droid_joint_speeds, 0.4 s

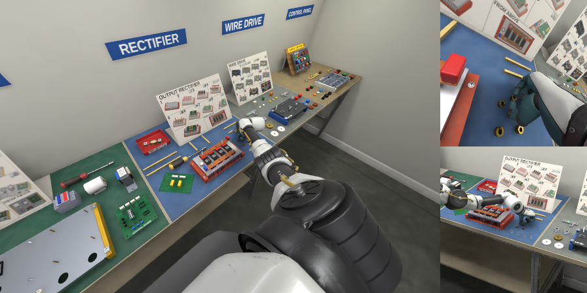R joints 31 36 41 37 -41 -10, 513 -604 -3, 3 -1 -100, 94 -34 4, 3, tips 17 33 107, 18 60 108, 6 43 74, -10 40 66, -21 39 60. Torso joints 447. Base. Head -40 48. Camera 52 -57 698, 51 -43 -74, -64 -77 0

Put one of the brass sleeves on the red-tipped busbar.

[0.00, 0.00, 0.00, 0.00, 0.00, 0.00, 1.00, 0.002, 0.007, -0.007, 0.003, -0.006, -0.006, 0.000, 0.000, -0.006, 0.000, 0.000, -0.008, 0.001, 0.000, -0.006, 0.000, 0.000, 0.000, 0.000, 0.00, 0.00]
